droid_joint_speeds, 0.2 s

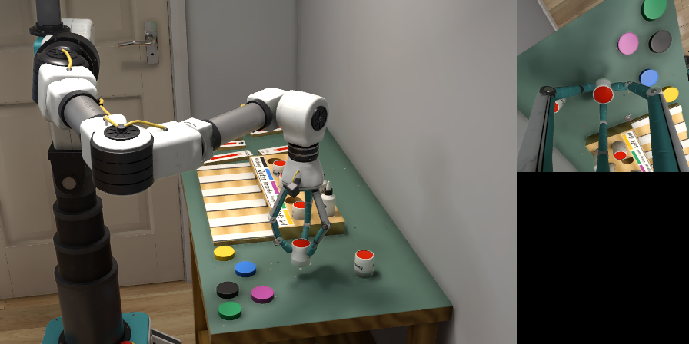R joints 83 71 -82 116 86 -90 -84, 514 -386 74, 0 0 -100, -62 79 0, 34, tips 0 -23 199, 20 12 199, -20 12 199. Torso joints 325. Base. Camera 315 -1632 842, 8 90 -43, 100 -9 -1

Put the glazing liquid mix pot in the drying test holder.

[0.15, -0.36, 0.02, 0.17, 0.10, -0.17, 0.53, 0.89, 0.000, 0.000, 0.000, 0.000, 0.000, 0.000, 0.000, 0.000, 0.000, 0.001, 0.000, 0.000, 0.00]
